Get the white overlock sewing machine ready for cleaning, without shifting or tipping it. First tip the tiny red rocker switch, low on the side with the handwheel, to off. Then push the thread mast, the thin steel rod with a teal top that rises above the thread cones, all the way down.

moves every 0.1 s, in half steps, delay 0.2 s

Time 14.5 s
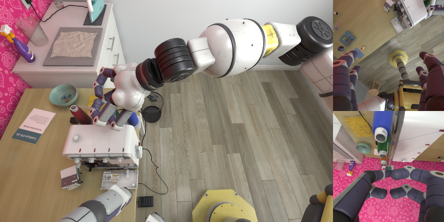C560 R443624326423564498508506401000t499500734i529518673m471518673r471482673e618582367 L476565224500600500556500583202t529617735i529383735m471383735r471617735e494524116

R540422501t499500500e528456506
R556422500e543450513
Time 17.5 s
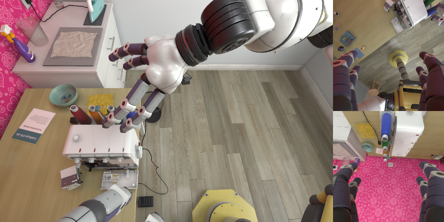C560 R467600326423564498508506401202t529383734i529617735m471616735r471383735e637569376 L476565224500600500556500583202t529617735i529383735m471383735r471617735e494524116

hold
hold
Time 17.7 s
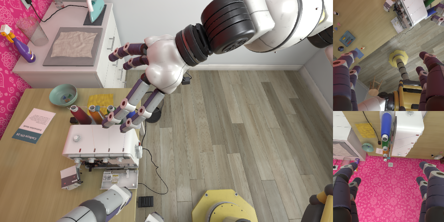C560 R467600326423564498508506401202t529383734i529617735m471616735r471383735e637569376 L476565224500600500556500583202t529617735i529383735m471383735r471617735e494524116

done
